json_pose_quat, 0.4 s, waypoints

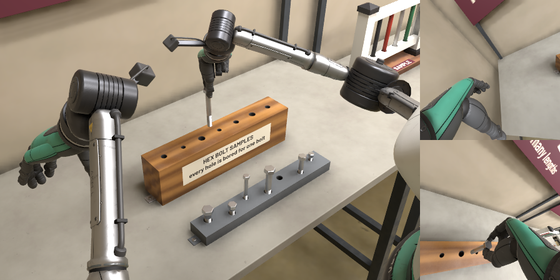R 622 -353 246, -1 0 -100, 61 -79 0, 6, tips 15 32 124, 16 61 125, 7 45 62, -10 43 56, -22 42 51. L 577 144 354, 0 0 -100, -100 0 0, 96, tips 15 12 123, 21 -106 124, 4 -106 125, -13 -107 122, -28 -104 102. Base. Camera 132 515 837, 39 -70 -60, -88 -48 -1
{"right": {"position": [0.622, -0.353, 0.246], "rotation": [0.000, -0.947, -0.322, 0.006], "gripper": 0.006, "thumb": [0.015, 0.032, 0.124], "index": [0.016, 0.061, 0.125], "middle": [0.007, 0.045, 0.062], "ring": [-0.010, 0.043, 0.056], "little": [-0.022, 0.042, 0.051]}, "left": {"position": [0.577, 0.144, 0.354], "rotation": [0.000, -0.707, 0.707, 0.001], "gripper": 0.096, "thumb": [0.015, 0.012, 0.123], "index": [0.021, -0.106, 0.124], "middle": [0.004, -0.106, 0.125], "ring": [-0.013, -0.107, 0.122], "little": [-0.028, -0.104, 0.102]}, "base": [0.000, 0.000, 0.000]}

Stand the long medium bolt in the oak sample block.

{"right": {"position": [0.661, -0.259, 0.246], "rotation": [-0.001, -0.947, -0.322, 0.002], "gripper": 0.000, "thumb": [0.017, 0.044, 0.120], "index": [0.018, 0.049, 0.121], "ring": [-0.011, 0.043, 0.056]}, "left": {"rotation": [0.000, -0.707, 0.707, 0.000]}}
